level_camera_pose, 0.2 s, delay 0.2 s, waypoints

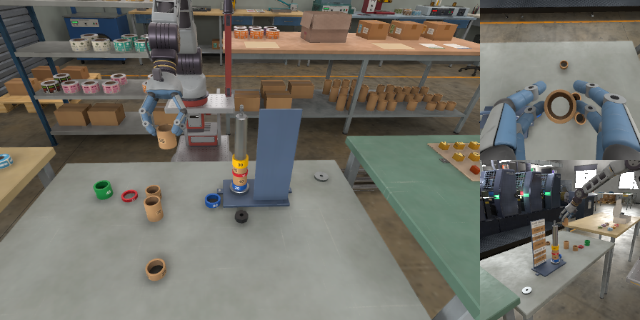R -195 341 623, 3 79 -61, -100 -1 -6, 41, tips 18 -29 147, 18 29 146, -18 30 147, -18 -30 147. Base. Camera 1368, 1 57 82, 100 -2 0
R451585406503579439400499494041t500500500i500500500m500500500r500500500 B500500500

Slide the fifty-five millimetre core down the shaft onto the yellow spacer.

R470572413510579440402499482041m500491498r500510498 B500501500
